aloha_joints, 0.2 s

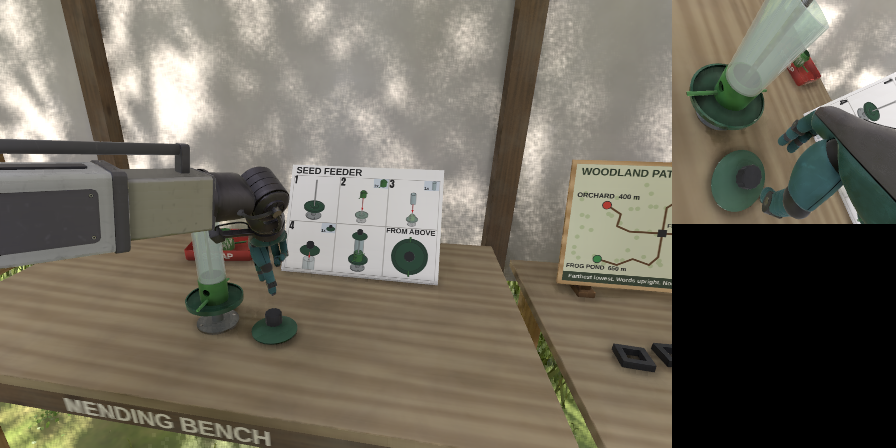R joints 59 81 91 29 -64 -77, 435 -481 118, -8 -14 -99, 99 12 -9, 56, tips 15 12 122, 24 83 123, 6 83 123, -8 31 78, -18 32 70. Torso joints 695. Base. Camera -261 -473 507, 91 -20 -36, -21 -98 -1
[1.023, 1.420, 0.091, 0.504, -1.126, -1.347, 0.60, 0.015, 0.012, 0.122, 0.024, 0.083, 0.123, 0.006, 0.083, 0.123, -0.008, 0.031, 0.078, -0.018, 0.032, 0.070, 0.695, 0.000, 0.000, 0.000]

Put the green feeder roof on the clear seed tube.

[1.028, 1.394, 0.092, 0.500, -1.094, -1.361, 0.61, 0.015, 0.012, 0.122, 0.024, 0.083, 0.123, 0.006, 0.083, 0.123, -0.008, 0.031, 0.077, -0.018, 0.033, 0.071, 0.695, 0.000, 0.000, 0.000]
